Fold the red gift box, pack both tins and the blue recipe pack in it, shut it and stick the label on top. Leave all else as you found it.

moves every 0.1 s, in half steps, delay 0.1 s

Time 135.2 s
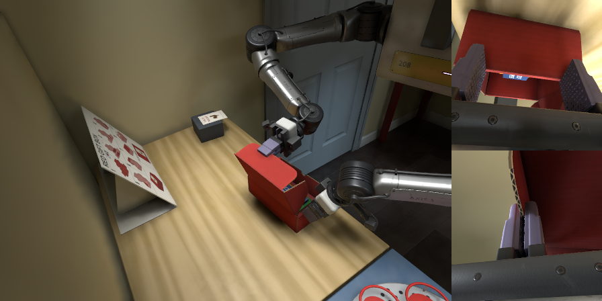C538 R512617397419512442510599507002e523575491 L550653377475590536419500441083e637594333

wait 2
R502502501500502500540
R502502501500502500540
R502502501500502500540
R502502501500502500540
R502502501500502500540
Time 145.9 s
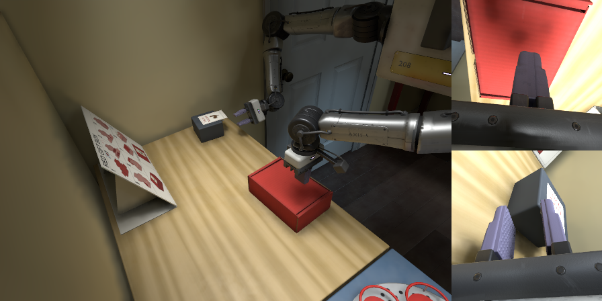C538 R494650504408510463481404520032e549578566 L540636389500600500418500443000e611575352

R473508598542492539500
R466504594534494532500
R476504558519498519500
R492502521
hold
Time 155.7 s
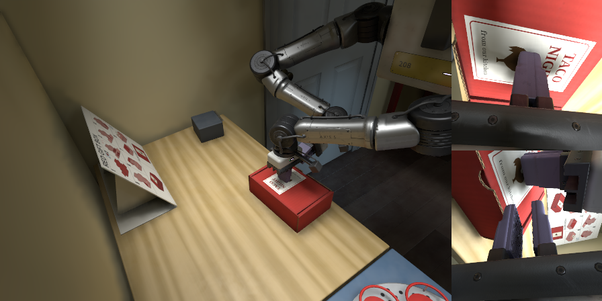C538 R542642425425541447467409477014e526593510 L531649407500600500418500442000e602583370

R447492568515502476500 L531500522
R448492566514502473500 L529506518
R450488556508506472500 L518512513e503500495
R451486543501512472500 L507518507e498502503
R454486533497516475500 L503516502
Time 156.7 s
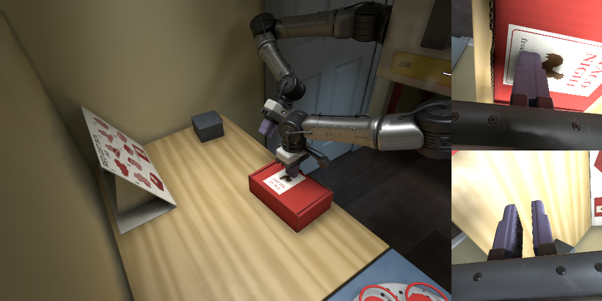C538 R518635449445574461427435481014e532573543 L537652412500600500418500442000e603584368

hold
hold
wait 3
R504500500
hold
hold
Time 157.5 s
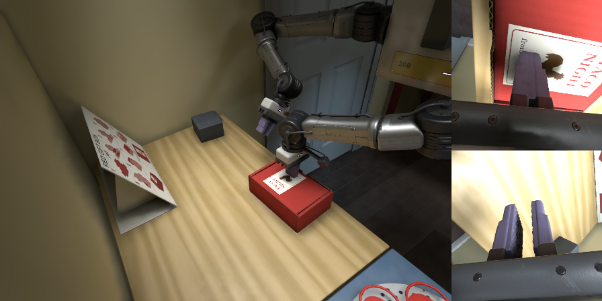C538 R518635450445574461426436482014e532573544 L537652412500600500418499442000e603584368

hold
R500500504501502498540 L510476492501500498540
R497498505499502497540 L518442478501500498540
R490492508497506493540 L531434453500500500540
R484488511496508491540 L547450435500500500540
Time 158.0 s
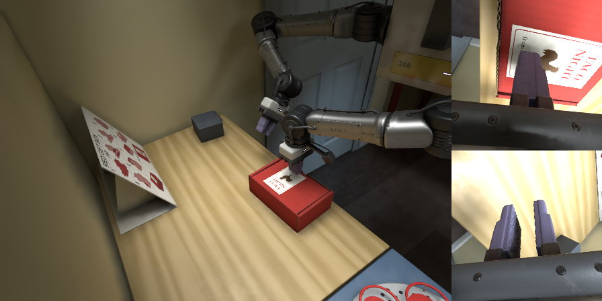C538 R517635451446575462424437484028e533573545 L541643407500600500418500442000e606579360

R482488515497510489532 L558460428500500500540e550468418
R483490513498510487500 L561462427500500500540e555464421
R480488514499512490500 L557462425501500498540e559466426
R482488515499510490500 L557462425501500498533
R483490516497510489500 L559464426
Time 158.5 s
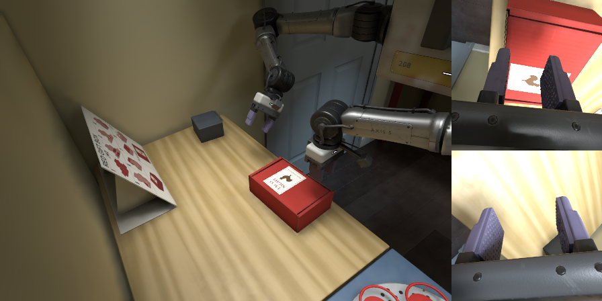C538 R512631454450580466417445492060e535570548 L557632387500600500418500442045e621571340

R483490513497510489500 L555464433
R489492507 L535478458
L512492484
hold
hold
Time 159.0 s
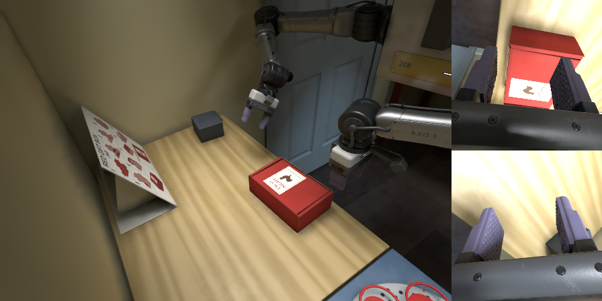C538 R510630456453582467414449497060e536569550 L564627378500600500418500442060e631568332

hold
hold
R500502500
R497502501
hold
hold
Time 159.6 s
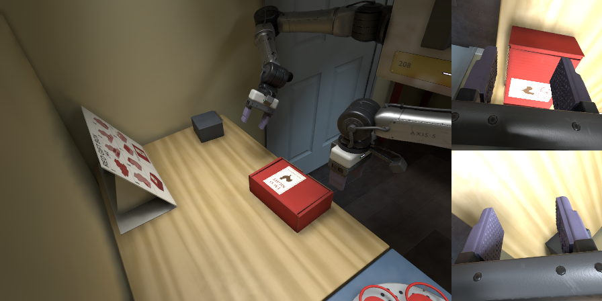C538 R509630456453582467414449496060e536569550 L564628378500600500418500442060e630568332

hold
hold
hold
hold
hold
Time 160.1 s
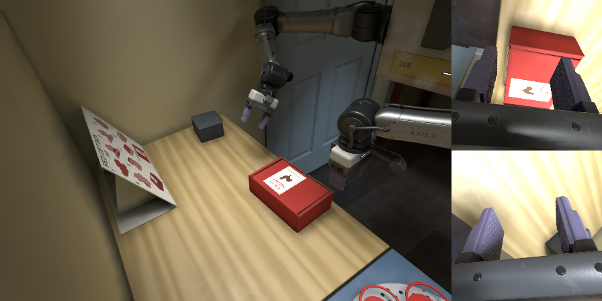C538 R509630456453582467414449497060e536569550 L564628378500600500418500442060e630568332

hold
hold
hold
hold
hold
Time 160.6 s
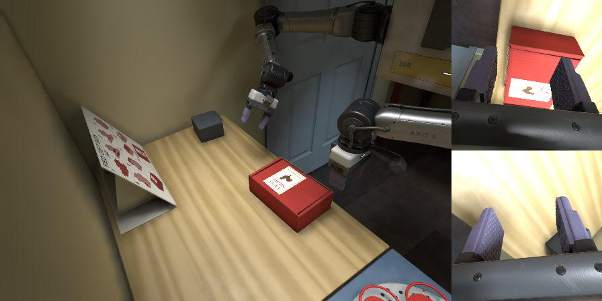C538 R509630456453582467414449497060e536569550 L564628378500600500418500442060e630568332

done
